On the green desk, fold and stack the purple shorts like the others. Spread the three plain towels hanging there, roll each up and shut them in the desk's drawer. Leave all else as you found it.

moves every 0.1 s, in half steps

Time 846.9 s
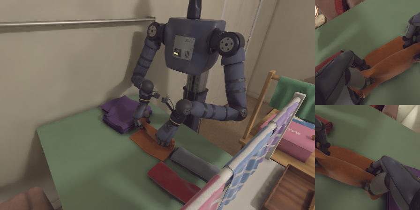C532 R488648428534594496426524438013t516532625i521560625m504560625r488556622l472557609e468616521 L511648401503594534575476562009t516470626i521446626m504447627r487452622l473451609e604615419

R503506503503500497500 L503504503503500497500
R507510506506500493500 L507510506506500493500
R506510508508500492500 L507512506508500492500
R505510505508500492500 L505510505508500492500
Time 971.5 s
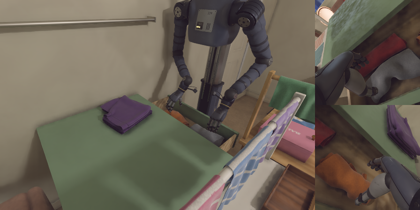C532 R539670513500599515420509440095t515492624i521602625m504601625r487603622l472600605e545589595 L595666453506600502576494565068t515495625i521412626m504412625r487413622l473412609e668573502

R483518531522502501500i500501500m500501500r500501500 L517520488496498491500i500506500m500505500r500505500l500505500
R486518526522502501500m500501500 L515522489496500491500t500497500m500505500r500504500l500503500
R487520522522502501500t500499500m500501500r500501500 L512522492494500490500t500493500i500507500m500505500r500505500l500504500e487510501
R488522516522502503500m500501500 L510524494494498490500t500496500i500503500m500505500r500505500l500503500e487510503
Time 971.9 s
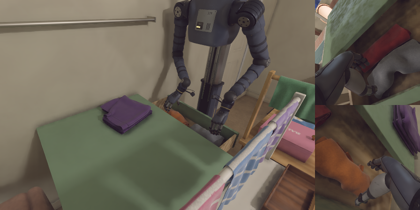C532 R536674519500595532419519444096t515491624i521603625m504602625r487603622l472602603e545590592 L598670450514599499574491566057t515490625i521418626m504418625r487419622l473417609e666575503

R491524512520502503500 L507526497496498491500t500496500i500504500m500504500r500503500e483512502
R493530511515500499500 L502528498497498493500t500496500i500503500l500501500e485512494
R496536507507498497500 L502534498497500495500t500498500i500502500e489512485
R496540507504500499500 L502538498499500496500t500493499i500504499m500503499e488512481
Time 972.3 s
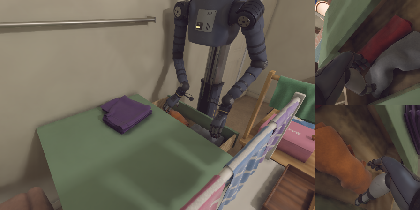C532 R534681521500591540419524446096t515491624i521603625m504603625r487604622l472602603e545592587 L599678450518598497573489567050t515486625i521421626m504421625r487421622l473419609e662578501

R497540505504500499500 L502538500501498496500t500499500i500502500m500501500e482514490
R495534503505498497500 L502530498501498496500i500500499e478512497
R495524505505498497500 L502522500499500496500i500499500m500499500e484510500
R494512507506500501500 L500514498498502498500m500499500e493506496
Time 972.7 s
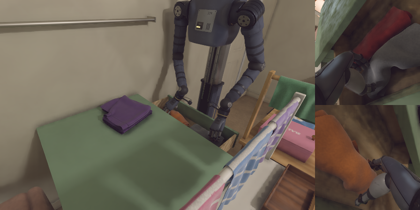C532 R533688523501590544420527446096t515491624i521603625m504603625r487604622l472602603e544592582 L600684450521598497573486567048t515485625i521422625m504422625r487421622l473419609e658580500

R494504507507498504500 L502506498500504500500
R494502509507498504500 L503502495500504500500
R492502508507498506500 L504504493500504500500
R490502510507498506500 L502504492500504502500
